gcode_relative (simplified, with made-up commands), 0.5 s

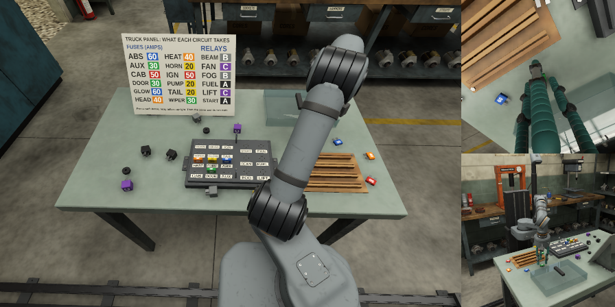R 541 -104 33, -13 4 -99, -21 98 6, 46. Base. Head 2 54. Camera 13 171 646, 59 2 -81, 3 -100 0

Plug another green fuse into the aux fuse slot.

G91 G1 X-2.0 Y0.4 Z-14.9
